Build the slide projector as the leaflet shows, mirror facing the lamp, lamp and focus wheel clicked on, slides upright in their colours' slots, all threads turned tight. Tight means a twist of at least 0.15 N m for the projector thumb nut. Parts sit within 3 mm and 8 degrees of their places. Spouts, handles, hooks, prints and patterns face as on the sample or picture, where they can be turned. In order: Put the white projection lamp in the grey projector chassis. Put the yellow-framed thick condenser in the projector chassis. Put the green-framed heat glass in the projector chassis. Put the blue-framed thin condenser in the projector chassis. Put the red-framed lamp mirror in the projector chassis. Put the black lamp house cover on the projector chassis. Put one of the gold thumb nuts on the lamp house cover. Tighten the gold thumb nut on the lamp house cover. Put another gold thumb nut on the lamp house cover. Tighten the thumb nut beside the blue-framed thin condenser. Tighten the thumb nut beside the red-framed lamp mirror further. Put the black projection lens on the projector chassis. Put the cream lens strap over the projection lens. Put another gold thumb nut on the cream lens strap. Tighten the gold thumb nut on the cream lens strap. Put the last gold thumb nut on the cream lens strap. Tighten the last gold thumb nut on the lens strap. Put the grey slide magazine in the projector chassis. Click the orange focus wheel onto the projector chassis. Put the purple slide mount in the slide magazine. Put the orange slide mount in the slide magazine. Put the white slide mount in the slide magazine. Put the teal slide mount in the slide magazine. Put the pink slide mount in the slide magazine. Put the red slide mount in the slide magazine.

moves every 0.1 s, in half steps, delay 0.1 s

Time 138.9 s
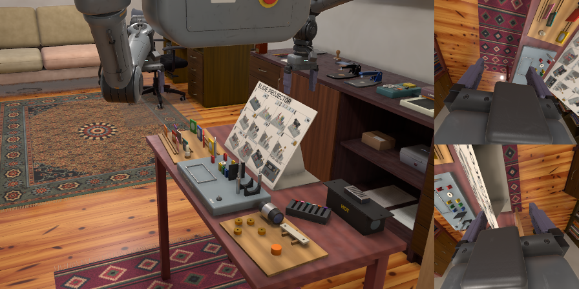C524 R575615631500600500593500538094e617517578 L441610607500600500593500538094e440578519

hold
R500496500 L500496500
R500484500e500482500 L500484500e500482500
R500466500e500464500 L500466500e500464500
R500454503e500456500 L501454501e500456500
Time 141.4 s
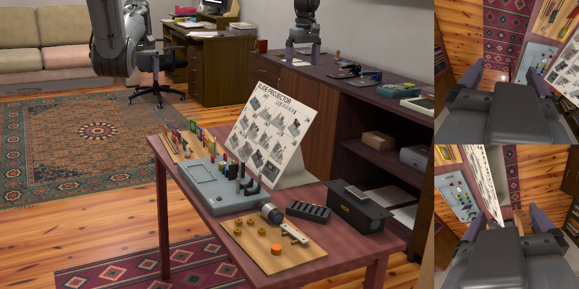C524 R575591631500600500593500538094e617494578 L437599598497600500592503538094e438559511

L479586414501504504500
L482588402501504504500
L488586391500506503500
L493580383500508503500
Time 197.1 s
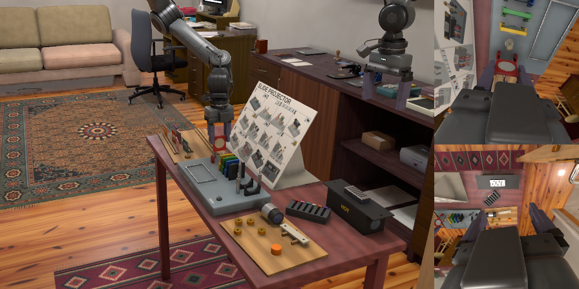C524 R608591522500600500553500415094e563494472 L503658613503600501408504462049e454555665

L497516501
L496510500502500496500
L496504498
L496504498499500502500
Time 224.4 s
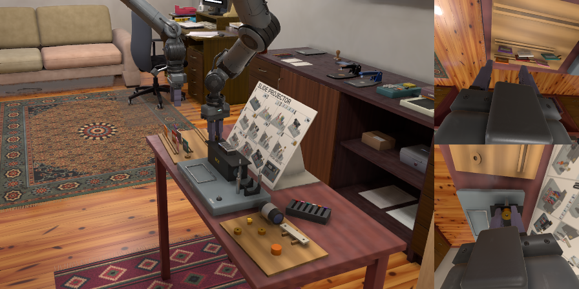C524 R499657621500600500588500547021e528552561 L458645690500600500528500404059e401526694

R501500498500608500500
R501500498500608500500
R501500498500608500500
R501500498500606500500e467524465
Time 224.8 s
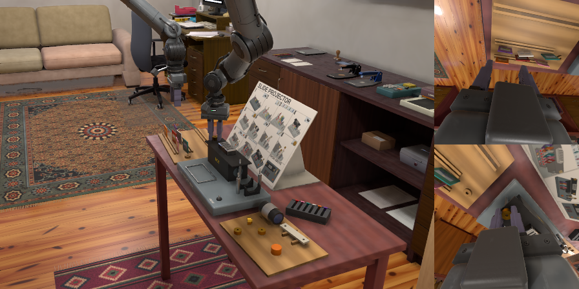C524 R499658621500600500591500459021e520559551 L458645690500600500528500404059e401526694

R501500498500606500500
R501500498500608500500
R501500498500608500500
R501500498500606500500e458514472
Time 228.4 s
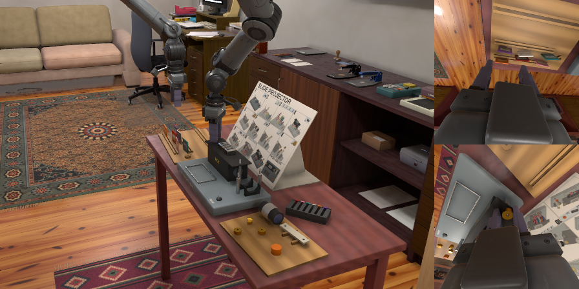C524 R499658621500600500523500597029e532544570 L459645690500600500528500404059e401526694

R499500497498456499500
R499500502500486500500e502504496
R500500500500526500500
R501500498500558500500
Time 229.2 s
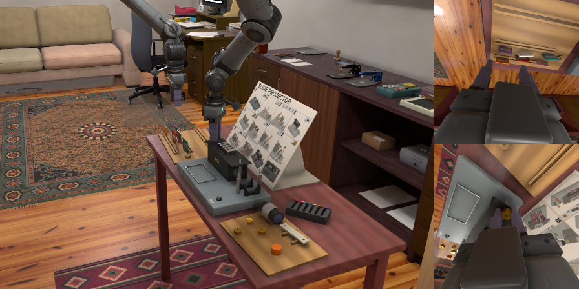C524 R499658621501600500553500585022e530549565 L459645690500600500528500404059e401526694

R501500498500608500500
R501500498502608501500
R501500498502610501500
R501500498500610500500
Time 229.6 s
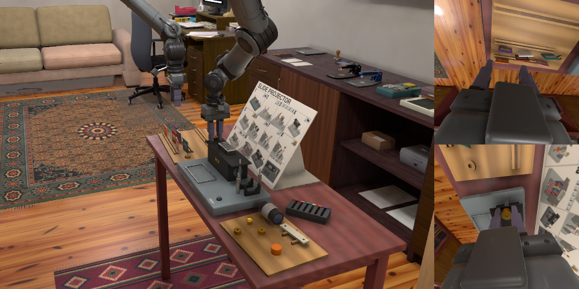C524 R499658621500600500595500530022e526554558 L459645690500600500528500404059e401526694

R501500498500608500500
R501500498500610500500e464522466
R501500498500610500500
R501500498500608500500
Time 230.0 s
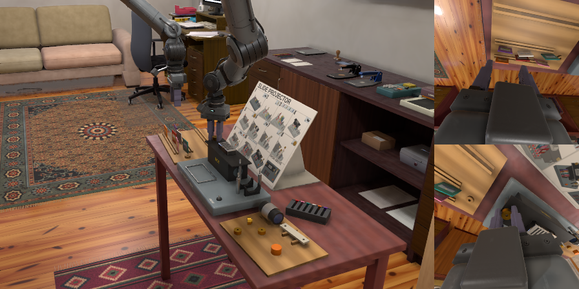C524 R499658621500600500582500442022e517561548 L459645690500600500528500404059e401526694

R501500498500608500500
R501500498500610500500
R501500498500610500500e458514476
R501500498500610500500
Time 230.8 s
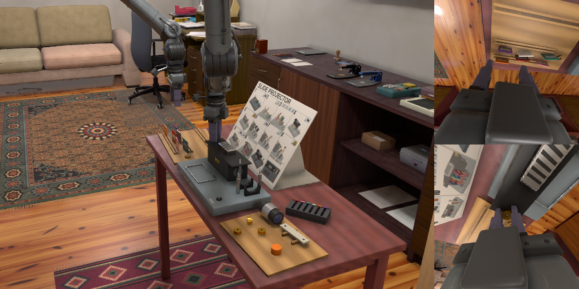C524 R499658622500600500447500415022e500566539 L458645690500600500528500404059e401526694

R501500498500544500500
hold
hold
R501500498500504500510
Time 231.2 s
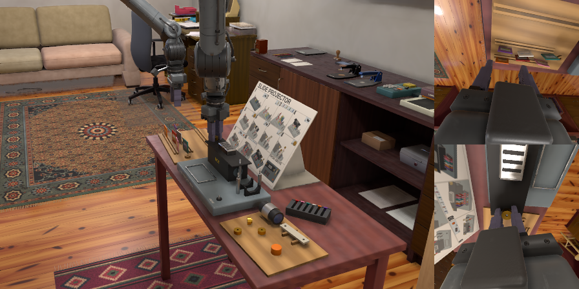C524 R499658622500600500421500439022e497566539 L459645690500600500528500404059e401526694

R501500498500500500506
R501500498500474500500
R501500498500444500500
R501500498502418501500
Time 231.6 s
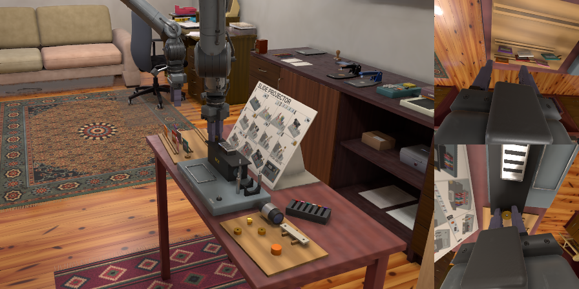C524 R499658621500600500425500434030e497566539 L459645690500600500528500404059e401526694

R499498502502400501500
R502498501500394500500e548492515
R502500501499394502500
R502500501499394502500
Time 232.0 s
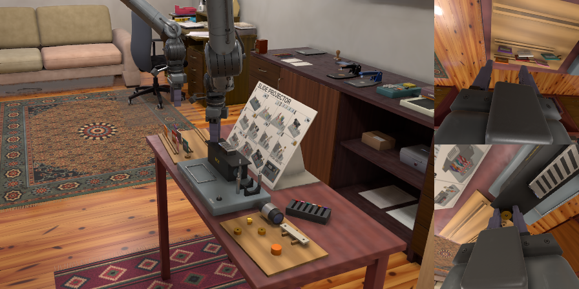C524 R500658621501600500497500400028e508565541 L458645690500600500528500404059e401526694

R498500499499396502500
R498500499500396500500e545482534
R500500500500394500500
R502500501500394500500
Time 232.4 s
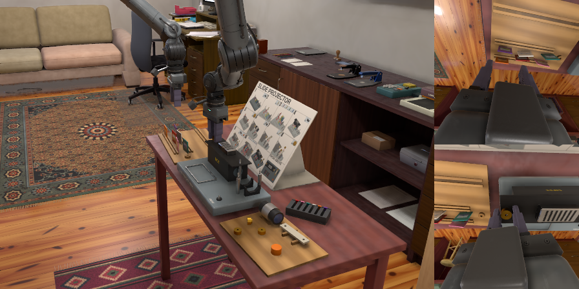C524 R499658621500600500570500429028e518561547 L459645690500600500528500404059e401526694

R499500502499396502500
R499500502497394501500
R499498502498394499500e534470544
R500498500500394500500
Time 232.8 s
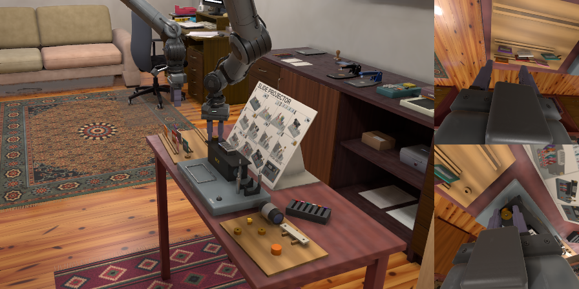C524 R499658621500600500600500492028e523557554 L459645690500600500528500404059e401526694

R501500498499394502500
R500500500499396502500
R499500502500396500500
R500500500500394500500
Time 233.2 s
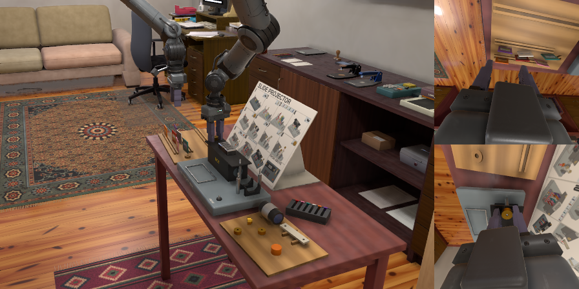C524 R500658621500600500567500574028e530549564 L459645690500600500528500404059e401526694

R500500500500396500500e512466540
R500500500500410500500
R499498502500428500472
R498500499500456500500
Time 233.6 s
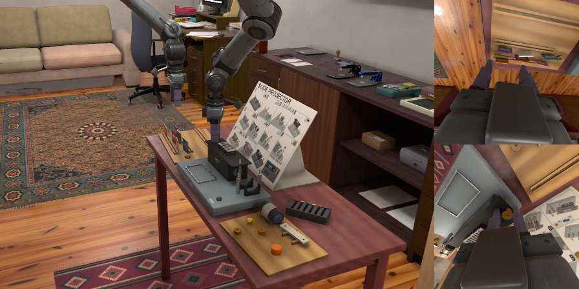C524 R500658621501600500501500600028e532543571 L459645690500600500528500404059e401526694

R500500500500486500500
R499500497497526501500
R499500497497558501500
R499500497500584500500
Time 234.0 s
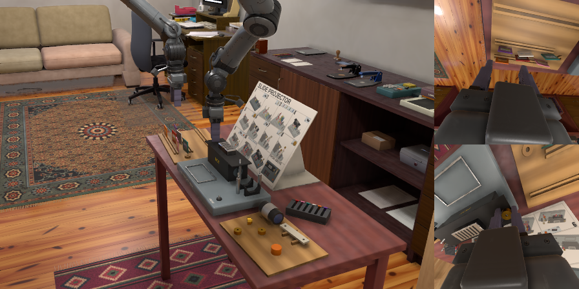C524 R500658622500600500502500600022e531544570 L459645690500600500528500404059e401526694

R499500497500600500500
R499500497500606500500
R499500497500608500500e485526468
R499500497500608500500
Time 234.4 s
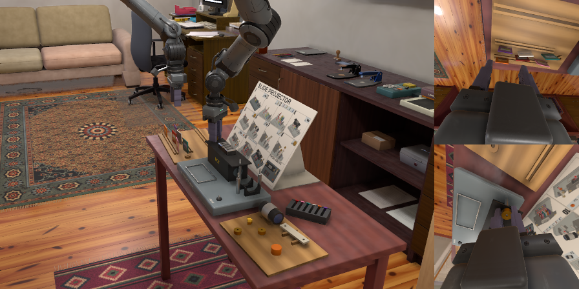C524 R500658621501600500561500579022e529549564 L459645690500600500528500404059e401526694

R501500498500608500500
R501500498500608500500
R501500498500608500500
R500500500500610500500
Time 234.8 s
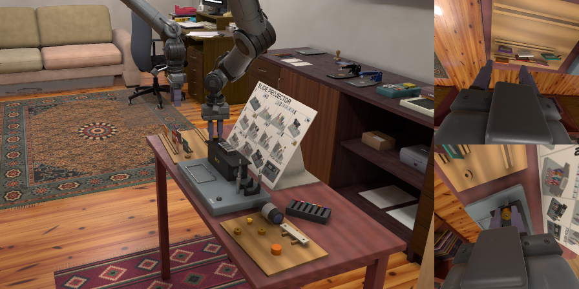C524 R499658621500600500600500510022e525555556 L458645690500600500528500404059e401526694

R501500498500610500500e468526463
R501500498500608500500
R501500498500608500500
R501500498500608500500
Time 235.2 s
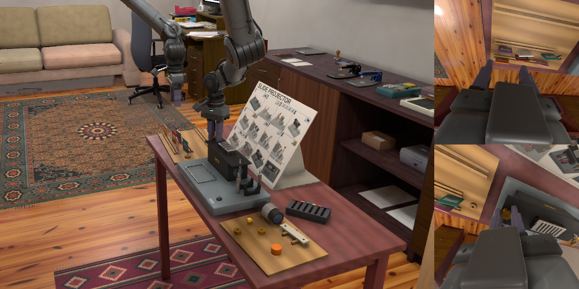C524 R499658621500600499575500434022e517561548 L459645690500600500528500404059e401526694

R501500498500608500500
R501500498500608500500e459512474
R501500498500610500500
R501500498500610500500
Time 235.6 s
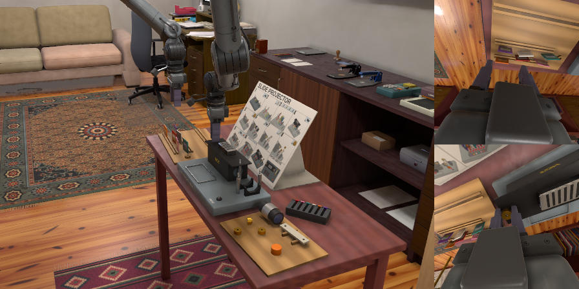C524 R499658622500600500494500400022e505565540 L458645690500600500528500404059e401526694

R501500498500606500500
R501500498500592500500
R501500498500574500500e478502495
R502500496500542500500
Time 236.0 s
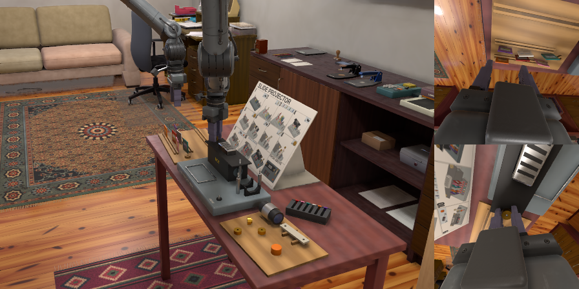C524 R499658622500600500434500425022e498566539 L458645690500600500528500404059e401526694

hold
hold
hold
R502500496500504500510
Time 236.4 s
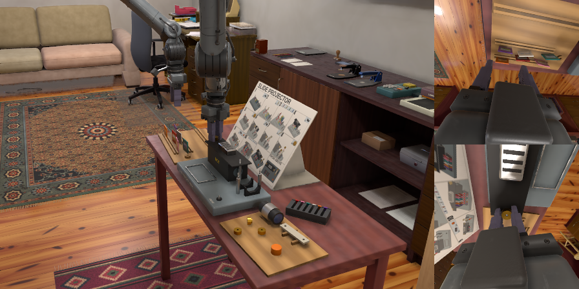C524 R499658622500600500421500439022e497566539 L458645690500600500528500404059e401526694

R502500496500502500506
R502500496500476500500
R501500498498442499500
R501500498501416498500
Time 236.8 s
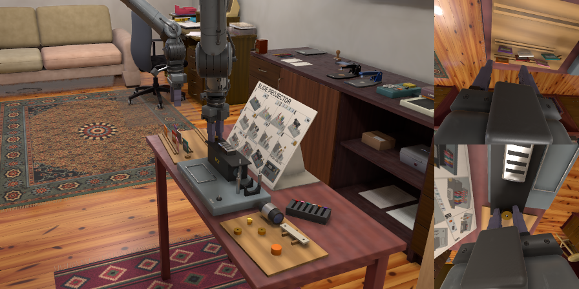C524 R499658621500600500434500425028e499566539 L459645690500600500528500404059e401526694

R501498503502400501500
R500500500499394502500
R500500500500394500500e547490522
R500500500500394500500
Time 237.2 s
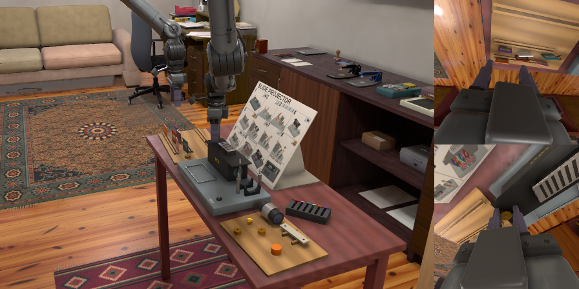C524 R499658621500600500497500400028e505565540 L459645690500600500528500404059e401526694

R503500499499394502500
R499500502499394502500
R499500502500396500500e543478537
R500500500500396500500
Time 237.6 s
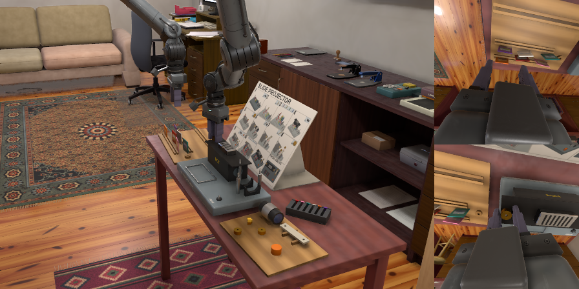C524 R499658621500600500571500429028e515562546 L459645690500600500528500404059e401526694

R501500498497394501500
R498498499497394501500
R499498502500394500500
R502500501500394500500e531470541
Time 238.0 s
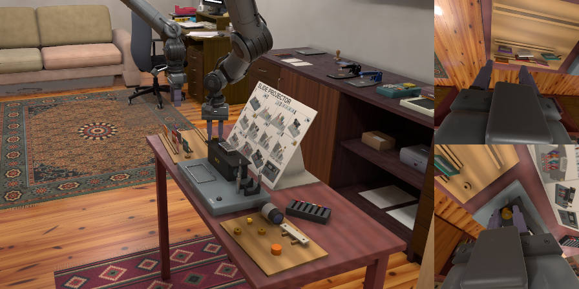C524 R499658621500600500600500502028e523557554 L459645690500600500528500404059e401526694

R500500500499396502500
R499500502499394502500
R500500500500394500500
R500500500500394500500
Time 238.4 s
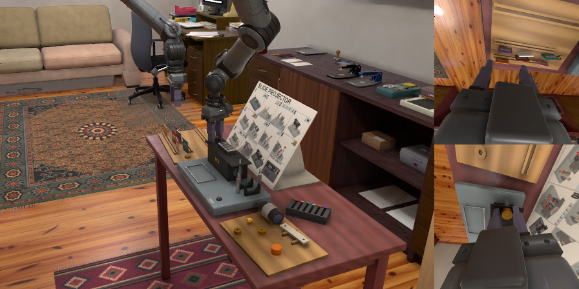C524 R500658621500600500559500581028e530549564 L459645690500600500528500404059e401526694

R500500500500398500500e512466540
R500500500500410500500
R500498500500428500472
R498498499499456502500
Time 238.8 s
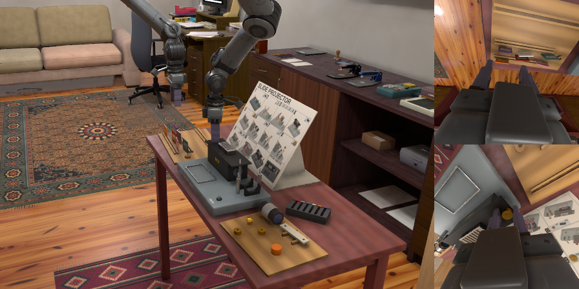C524 R500658621501600500501500600028e532543570 L459645690500600500528500404059e401526694

R500500500500488500500
R499500502500524500500
R500500500500556500500
R499500497500582500500
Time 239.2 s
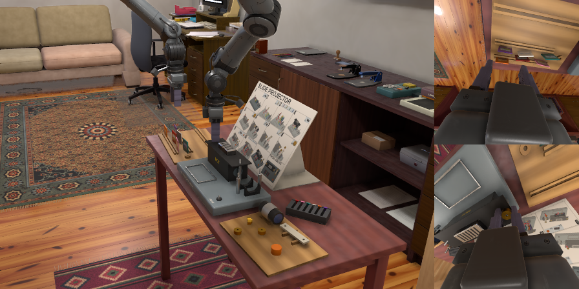C524 R500658622500600500502500600021e532543571 L459645690500600500528500404059e401526694

R499500497500598500500
R499500497500606500500
R499500497500606500500e485528468
R499500497500606500500
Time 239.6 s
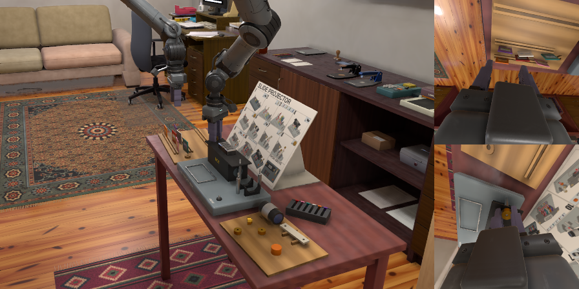C524 R500658621501600500575500566021e529550562 L459645690500600500528500404059e401526694

R501500498500606500500
R501500498499606502500
R500500500499606502500
R500500500500606500500
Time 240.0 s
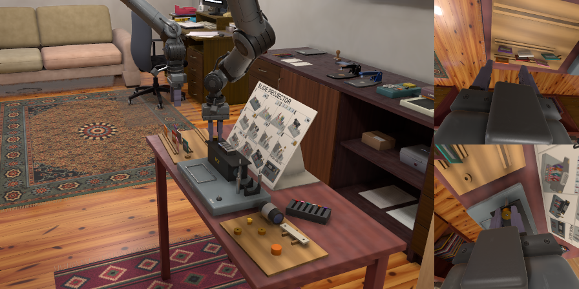C524 R499658621500600500600500503021e525555556 L458645690500600500528500404059e401526694

R500500500500606500500e470524464
R500500500500606500500
R501500498500606500500
R501500498500606500500
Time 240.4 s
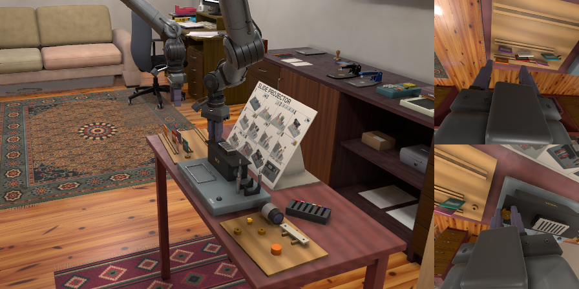C524 R499658621500600500571500429021e518561548 L458645690500600500528500404059e401526694

R501500498500602500500
R501500498500588500500e468512478
R501500498500570500500
R501500498500540500500
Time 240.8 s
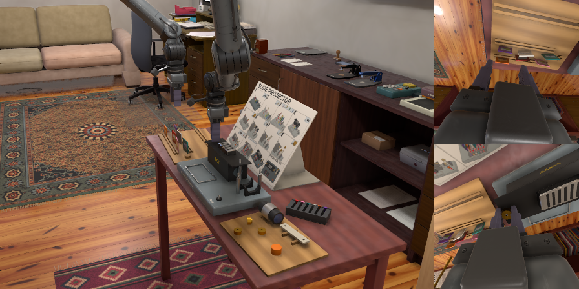C524 R499658621500600500502500400021e508565541 L458645690500600500528500404059e401526694

R501500498500514500500
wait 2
R502500496500498500510
R502500496500498500509
hold
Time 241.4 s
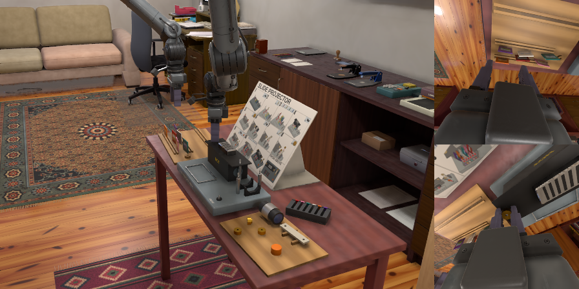C524 R499658622499600500495500400021e507565541 L458645690500600500528500404059e401526694

hold
hold
R499500502
hold
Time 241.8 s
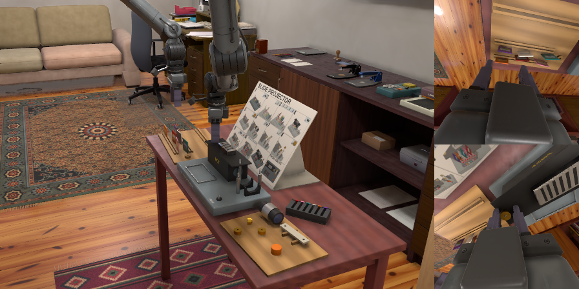C524 R499658621500600500495500400030e507565540 L459645690500600500528500404059e401526694

hold
hold
R500480500
R501458498500498500504
R505440483500492500500
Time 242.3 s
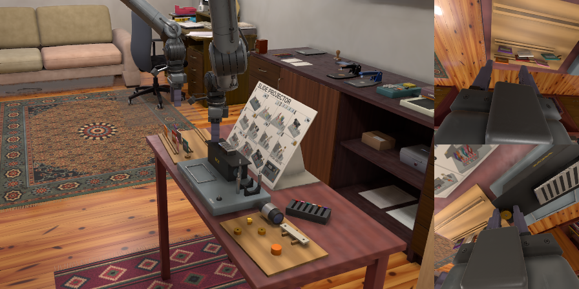C524 R499655621500600500496500400030e506565538 L459645690500600500528500404059e401526694

R508434464498484499500
R515444437498478499500
R522460416500472500500
R525482402500470500500
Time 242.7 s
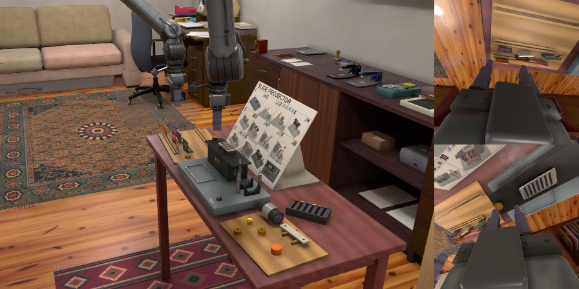C524 R502642611500600500509500400034e503567523 L458645690500600500528500404059e401526694

R525496398500470500500e506494414
R525506398498470499500e517488416
R527512399498470499500e526482417
R525518398499470502500e537474416
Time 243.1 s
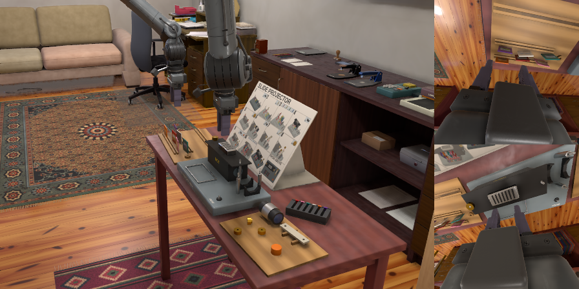C524 R508641589500600500531500405034e507565504 L459645690500600500528500404059e401526694

R525520398500470500500
R524522400500472500500
R524524401500472500500
R525524402500470500500
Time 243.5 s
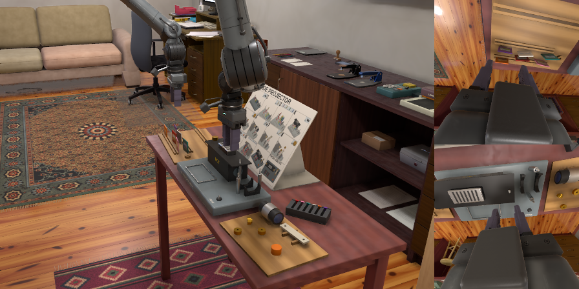C524 R512645569500600500549500413034e516558490 L459645690500600500528500404059e401526694

R525526402500470500500
R523528403499472502500
R521530407499472502500
R520532420500476500500
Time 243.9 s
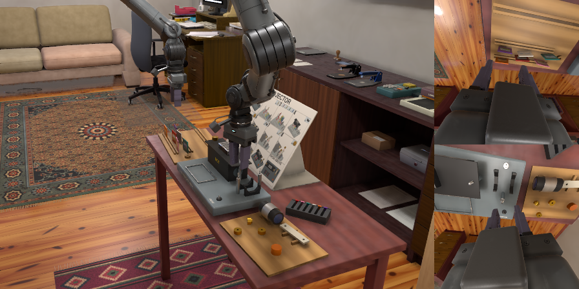C524 R518651548500600500568500426034e526546476 L459645690500600500528500404059e401526694

R518532432501478498500
R515530443500480500500e517478485
R514532450500484500500
R514536456500484500500
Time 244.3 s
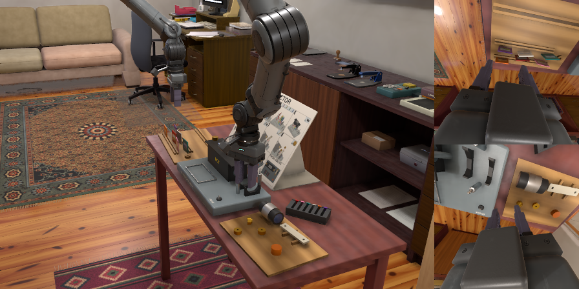C524 R522659531500600500580500440034e531539470 L458645690500600500528500404059e401526694

R507540457500484500500
R506544464500484500500
R507548473500484500500
R505546483500486500500
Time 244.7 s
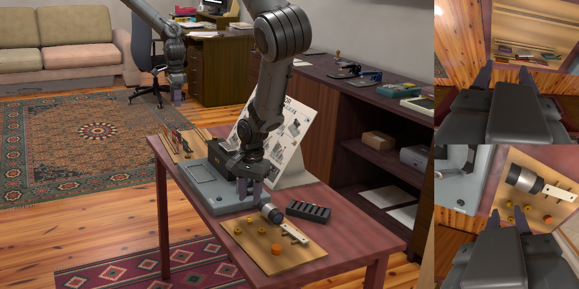C524 R524668522500600500587500451034e530540471 L459645690500600500528500404059e401526694

R503536493500488500500
R502520496
hold
hold
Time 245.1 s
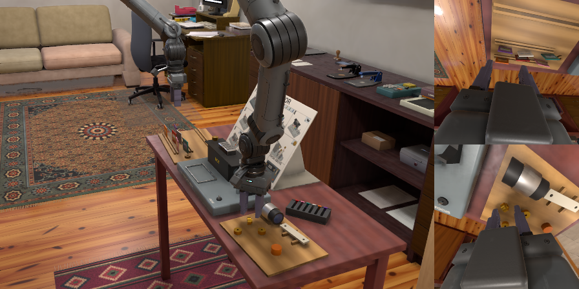C524 R525675520500600500590500457034e530543474 L459645690500600500528500404059e401526694

hold
R499500502503506499500
R497500501503512497500
R497498501503516497500
